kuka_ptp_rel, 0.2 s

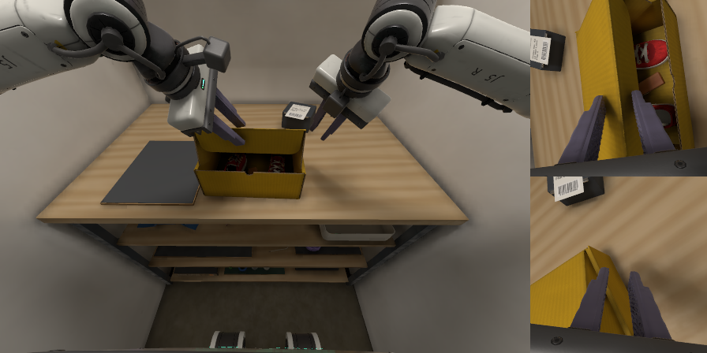R joints 98 37 -77 105 -106 91 109, 553 -136 1018, 51 4 -86, -57 -73 -37, 26. L joints 103 42 -81 113 -95 73 -22, 508 67 1039, 47 -35 -81, -86 1 -50, 36. Torso joints 295. Base. Camera 150 1 1264, 69 1 -72, 1 -100 0

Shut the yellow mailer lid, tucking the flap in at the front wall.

R: PTP_REL {A1 -3.50, A2 0.50, A3 1.93, A4 -6.00, A5 -0.51, A6 -5.93, A7 2.96}
R: GRIP(29.3)
L: PTP_REL {A1 -1.88, A2 2.70, A3 -1.64, A4 7.42, A5 -8.88, A6 -3.17, A7 5.03}
L: GRIP(34.6)
